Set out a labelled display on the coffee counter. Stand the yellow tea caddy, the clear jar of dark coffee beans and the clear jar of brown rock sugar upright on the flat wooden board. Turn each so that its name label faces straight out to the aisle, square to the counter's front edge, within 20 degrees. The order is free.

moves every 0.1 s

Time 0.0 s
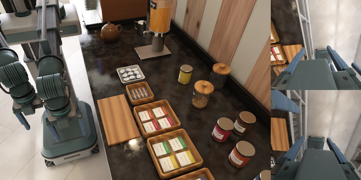C544 R414655363500600500405500468080e399592383 L447655351500600500405500468080e438592375

R499498501 L499498501
R499500501 L499500501
R500507501e500508499 L499506501e500508499
R500515501e500516499 L499515501e500516499
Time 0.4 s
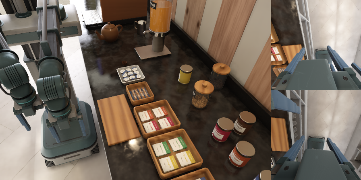C544 R414658363500600500405500468080e399594383 L447658351500600500405500468080e438594375

R500522501e500521500 L500522500e500521499
R499526501e500522500 L500526500e500522499
R499527501e500522500 L499526501e500522500
R499526501e500522499 L499525502e500522500
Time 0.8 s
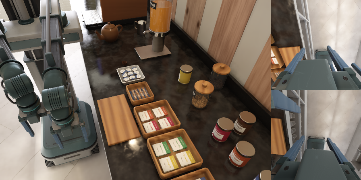C544 R414668363500600500405500468080e399604383 L447668351500600500405500468080e438604375

R499525501e500521499 L499525501e500521500
R499526501e500522499 L500526501e500522499
R500523501e500521499 L500523501e500521499
R500518501e501520499 L499517501e500520499
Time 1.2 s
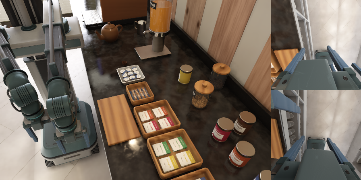C544 R414678363500600500405500468080e399614383 L447678351500600500405500468080e438614375

L499508501
hold
hold
hold
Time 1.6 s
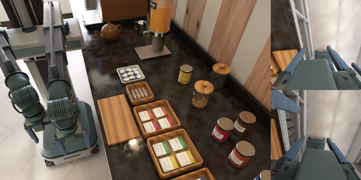C544 R414679363500600500405500468080e399616383 L447679351500600500405500468080e438616375

R499498500
L501498502
L511498512500499500500
L523498525500498500500
